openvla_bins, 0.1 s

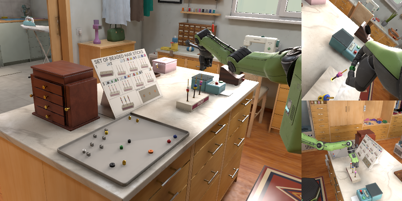R 289 -161 1481, -4 94 35, 48 -29 83, 4, tips 18 33 107, 18 58 108, 6 45 64, -10 42 57. Base. Camera 551, 4 -93 -36

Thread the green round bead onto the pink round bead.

128 128 128 128 128 128 0 128 128 128 128 128 128 128 128 128 128 128 128 128 128 128
